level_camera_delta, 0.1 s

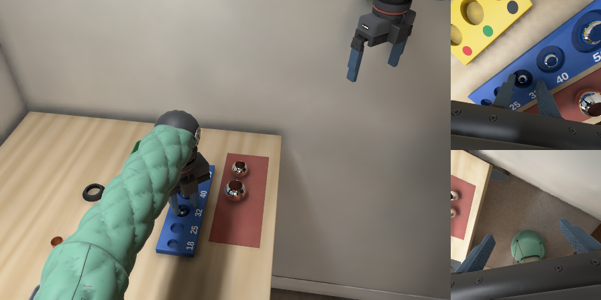R 318 461 759, 0 100 0, 87 0 50, 110. L -91 701 576, 0 100 0, 85 0 52, 35. Camera 734, 0 68 73, 100 0 0

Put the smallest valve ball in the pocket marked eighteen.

R500500500500500500500 L500504501501500500500
